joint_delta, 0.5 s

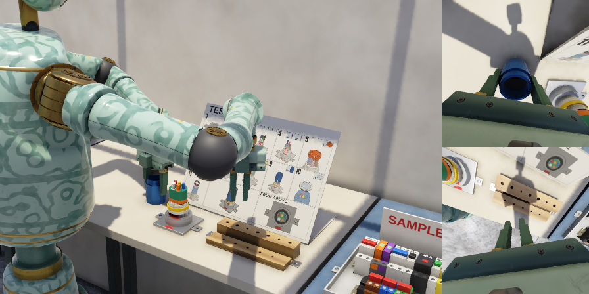R joints 74 62 -78 113 -134 107 -44, 417 -300 156, -1 1 -100, 86 -50 -1, 17. L joints 76 21 -102 105 95 -93 -49, 364 49 44, 0 0 -100, 26 -97 0, 58. Torso joints 400. Base. Camera -263 -1272 748, 50 78 -37, 84 -53 2

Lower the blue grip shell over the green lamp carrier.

R500500500500500499500500 L580472519532600457559490 B500500500
